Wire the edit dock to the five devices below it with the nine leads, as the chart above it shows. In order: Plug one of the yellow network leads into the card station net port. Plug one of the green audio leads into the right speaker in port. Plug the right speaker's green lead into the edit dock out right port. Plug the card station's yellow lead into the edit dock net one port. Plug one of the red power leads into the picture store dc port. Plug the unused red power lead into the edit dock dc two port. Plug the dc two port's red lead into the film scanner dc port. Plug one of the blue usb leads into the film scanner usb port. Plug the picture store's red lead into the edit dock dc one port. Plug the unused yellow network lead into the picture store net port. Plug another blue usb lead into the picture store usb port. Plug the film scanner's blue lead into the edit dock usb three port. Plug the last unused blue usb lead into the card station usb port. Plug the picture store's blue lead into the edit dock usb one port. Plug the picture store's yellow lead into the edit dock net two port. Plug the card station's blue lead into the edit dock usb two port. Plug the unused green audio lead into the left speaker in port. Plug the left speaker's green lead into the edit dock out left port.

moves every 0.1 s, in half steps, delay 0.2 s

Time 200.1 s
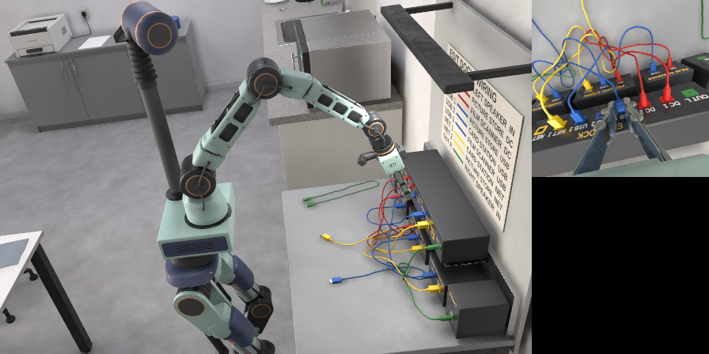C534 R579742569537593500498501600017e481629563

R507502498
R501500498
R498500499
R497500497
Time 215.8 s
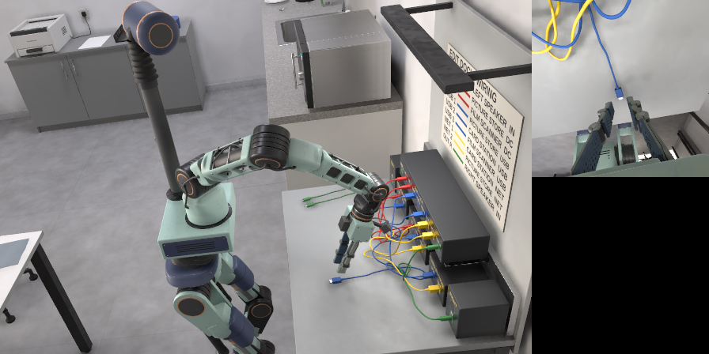C534 R520770525463593495513500401031e480650507

R494520501
R489542501498498499500
R490550502
R496544502500498500500
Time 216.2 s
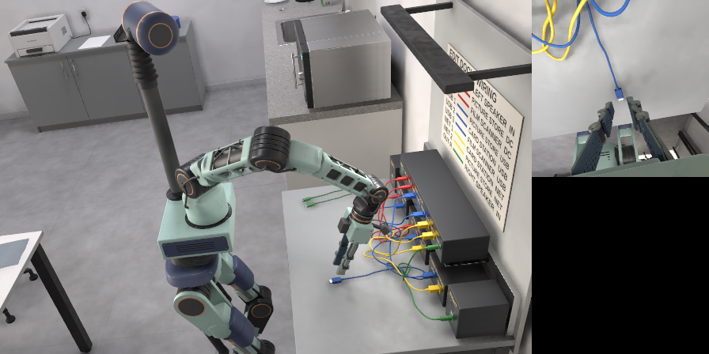C534 R519773525463593495513500401031e481651507

R498540499
R500536500
R500520500
R500506500
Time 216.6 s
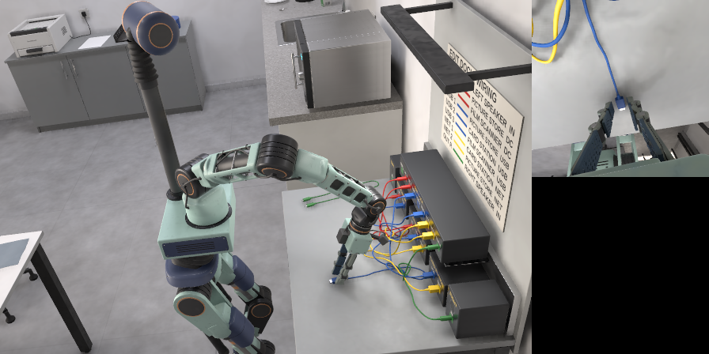C534 R518782525463593495514500401031e484657506

R500504500500500500490
R500504500500500500490
R499504502500500500490
R499504502500500500479
